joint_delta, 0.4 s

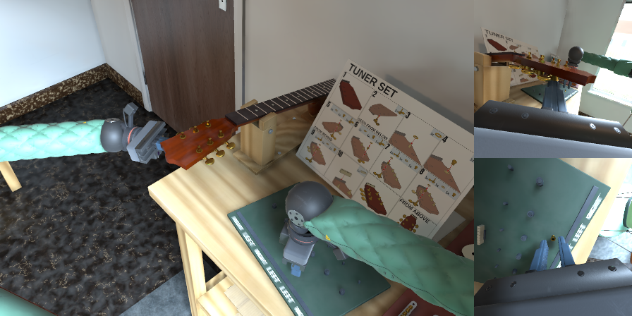R joints 99 52 -99 129 -87 85 -16, 589 -173 866, 0 0 -100, -100 -3 0, 21. L joints 78 66 -90 112 15 44 -113, 699 186 973, 6 -98 17, -100 -6 0, 0. Torso joints 517. Base. Camera 73 -295 1719, 62 33 -71, 46 -89 -1

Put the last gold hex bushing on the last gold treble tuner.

R483500503500486500293500 L496499504500508502494500 B500500500
